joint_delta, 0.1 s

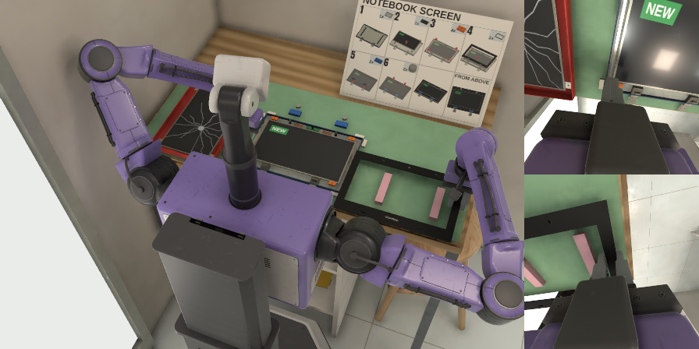R joints 145 100 48 123 -41 -133 76, 371 -419 47, 0 0 -100, -1 -100 0, 18. L joints 153 39 41 132 -32 -75 84, 360 152 64, 0 0 -100, 0 -100 0, 0. Torso joints 638. Base. Camera -562 -357 1228, 56 28 -78, 39 -92 -6

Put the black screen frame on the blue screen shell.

R493373468529483648524482 L500500500500500500500501 B500500500
